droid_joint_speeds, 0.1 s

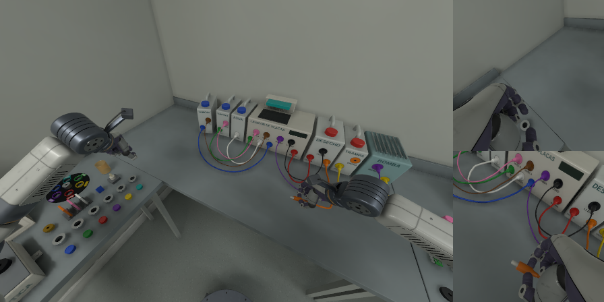R joints 3 70 -15 138 48 -72 71, 405 -260 79, -7 31 -95, 97 -21 -15, 0, tips 18 37 105, 18 59 108, 6 45 63, -10 43 56, -22 42 51. L joints 38 60 -24 123 42 -97 82, 530 340 197, 19 -22 -96, -74 -67 0, 13, tips 17 -28 107, 17 -67 108, 7 -44 74, -10 -40 66, -21 -39 60. Torso joints 713. Base. Head 0 43. Camera 133 0 580, 73 0 -68, 0 -100 0

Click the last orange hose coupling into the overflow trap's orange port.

[0.03, 0.01, 0.15, -0.15, 0.09, -0.31, 0.49, 1.00, 0.000, 0.000, 0.000, 0.000, 0.000, 0.000, 0.000, 0.000, 0.000, 0.000, 0.000, 0.000, 0.000, 0.000, 0.000, 0.00, 0.00, 0.00, 0.00, 0.00, 0.00, 0.00, 0.86, 0.000, 0.000, 0.000, 0.000, 0.000, 0.000, 0.000, 0.000, 0.000, 0.000, 0.000, 0.000, 0.000, 0.000, 0.000, 0.000, 0.000, 0.000, 0.00, 0.00, 0.00]
